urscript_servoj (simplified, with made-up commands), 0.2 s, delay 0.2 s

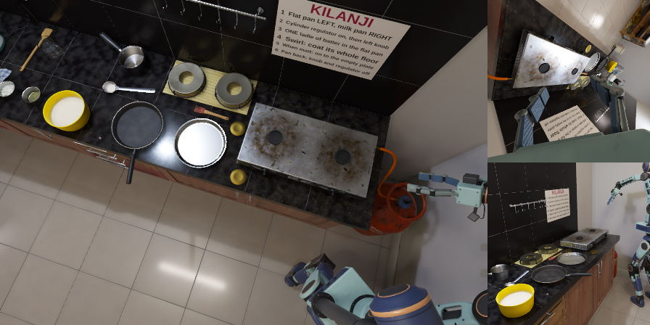R joints 8 20 24 90 40 84 -69, 422 278 1235, -32 68 -66, -87 6 48, 95. Torso joints 394. Base. Camera -197 465 2244, 18 23 -96, 79 -61 0
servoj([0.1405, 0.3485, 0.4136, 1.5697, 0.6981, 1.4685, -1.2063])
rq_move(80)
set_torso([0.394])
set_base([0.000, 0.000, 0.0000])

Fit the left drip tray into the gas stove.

servoj([-0.1963, 0.4368, 0.4037, 1.4834, 0.5007, 1.4072, -0.5386])
rq_move(107)
